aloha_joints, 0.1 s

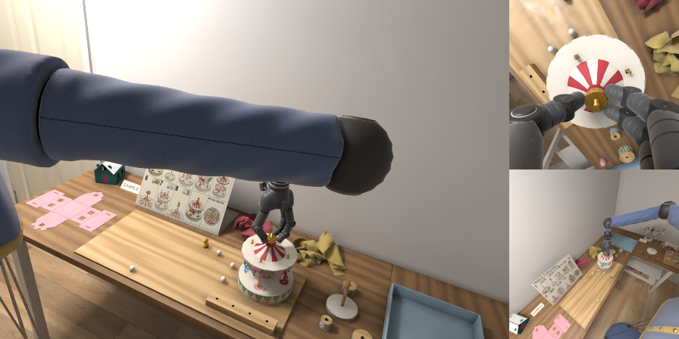R joints 84 46 -101 96 -75 -6 160, 766 -323 971, -1 -1 -100, 94 -35 -1, 25, tips 0 -24 176, 15 23 177, -15 24 178. Torso joints 896. Base. Camera 16 -803 1645, 71 54 -45, 65 -76 10
[1.458, 0.808, -1.762, 1.669, -1.315, -0.108, 2.784, 0.16, 0.000, -0.024, 0.176, 0.015, 0.023, 0.177, -0.015, 0.024, 0.178, 0.896, 0.000, 0.000, 0.000]

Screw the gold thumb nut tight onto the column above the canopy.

[1.458, 0.809, -1.761, 1.671, -1.317, -0.108, 2.792, 0.21, 0.000, -0.029, 0.176, 0.015, 0.029, 0.177, -0.015, 0.028, 0.178, 0.896, 0.000, 0.000, 0.000]
